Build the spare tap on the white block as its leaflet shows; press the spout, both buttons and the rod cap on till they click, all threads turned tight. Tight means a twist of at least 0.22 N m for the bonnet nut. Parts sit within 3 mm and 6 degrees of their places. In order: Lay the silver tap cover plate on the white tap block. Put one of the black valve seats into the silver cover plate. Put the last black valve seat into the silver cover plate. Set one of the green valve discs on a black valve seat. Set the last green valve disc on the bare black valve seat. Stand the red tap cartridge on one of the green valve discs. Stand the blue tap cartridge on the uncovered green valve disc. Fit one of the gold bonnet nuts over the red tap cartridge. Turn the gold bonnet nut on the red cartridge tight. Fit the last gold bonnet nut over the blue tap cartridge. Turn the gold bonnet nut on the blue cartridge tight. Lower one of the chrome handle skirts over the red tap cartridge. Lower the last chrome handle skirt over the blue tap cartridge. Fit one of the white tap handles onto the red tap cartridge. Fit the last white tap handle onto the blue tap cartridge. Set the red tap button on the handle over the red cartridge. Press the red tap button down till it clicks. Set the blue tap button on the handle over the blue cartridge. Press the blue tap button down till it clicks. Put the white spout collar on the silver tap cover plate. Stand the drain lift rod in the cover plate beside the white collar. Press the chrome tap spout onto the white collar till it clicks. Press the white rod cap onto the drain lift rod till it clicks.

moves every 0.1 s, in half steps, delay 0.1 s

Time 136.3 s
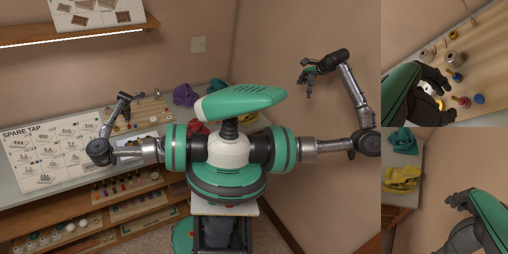C541 R632633471500600500502500600096t515488623i521606624m504606625r487607622l472604602e661641391 L406704509500600500556500417029t515475624i524432625m506431625r490460566l479461559e409668404

L497506500501494501500
hold
L500500500
hold
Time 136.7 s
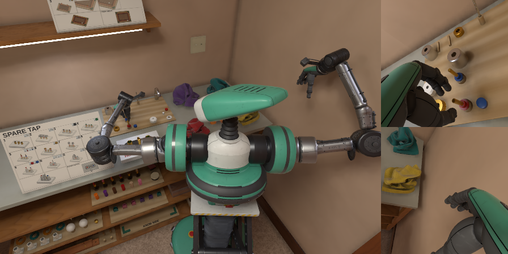C541 R632633471500600500502500600096t515488623i521606624m504606625r487607622l472604602e661641391 L405706510500600500561500421029t515475624i524432625m506431625r490460566l479461559e409667405

Lt500499500
L503506503
L506514505
L504526504
L501536501
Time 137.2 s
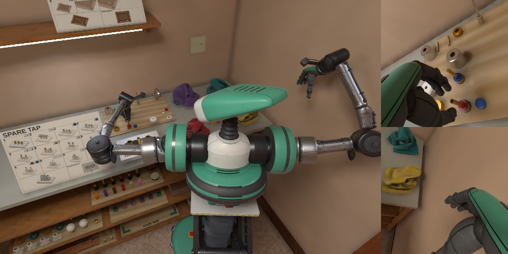C541 R632633471500600500502500600096t515488623i521606624m504606625r487607622l472604602e661641391 L406707510500600500561500421028t516474624i524432625m506431625r490460566l479461559e409667406

L500544500
L500544500
L500536500
L500528500
